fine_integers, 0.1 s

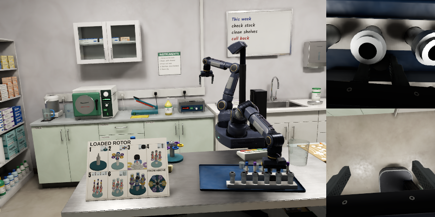R 169 -493 423, 1 -28 -96, -100 -4 0, 110. L 63 807 21, 1 0 -100, 98 -21 1, 31. Base. Camera 662 2105 690, -2 -98 -19, -100 3 -4
16909,-49260,42327,21092,-20340,2949,11000,6305,80652,2085,24368,19779,79,3068,0,0,0

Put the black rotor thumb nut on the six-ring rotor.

16906,-49275,42325,21093,-20340,2943,11000,6279,80678,5143,24376,19788,88,0,0,-24,-3
